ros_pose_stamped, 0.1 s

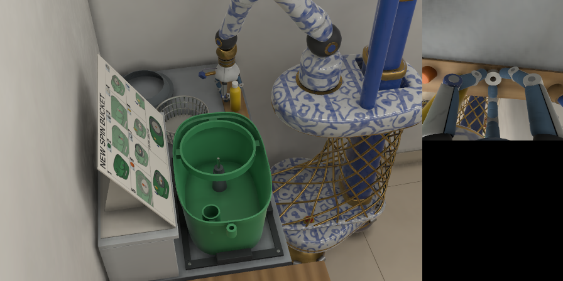R 368 -87 24, 0 1 -100, -40 -92 -1, 27, tips 0 -20 147, 20 11 147, -18 11 147. Base. Camera 592 1432 1386, -7 -69 -72, -99 14 -4
pose: {position: {x: 0.3684, y: -0.0874, z: 0.0238}, orientation: {x: -0.979, y: 0.203, z: -0.001, w: 0.005}}
gripper: {position: 0.0265}
thumb: {thumb_x: 0.0000, thumb_y: -0.0200, thumb_z: 0.1467}
index: {index_x: 0.0198, index_y: 0.0110, index_z: 0.1466}
middle: {middle_x: -0.0182, middle_y: 0.0108, middle_z: 0.1466}
base: {forward: 0.0000, left: 0.0000, turn_left: 0.000}

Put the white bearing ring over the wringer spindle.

pose: {position: {x: 0.3684, y: -0.0873, z: 0.0291}, orientation: {x: -0.979, y: 0.203, z: 0.000, w: 0.007}}
gripper: {position: 0.0093}
thumb: {thumb_x: 0.0000, thumb_y: -0.0114, thumb_z: 0.1422}
index: {index_x: 0.0081, index_y: 0.0044, index_z: 0.1406}
middle: {middle_x: -0.0066, middle_y: 0.0037, middle_z: 0.1406}
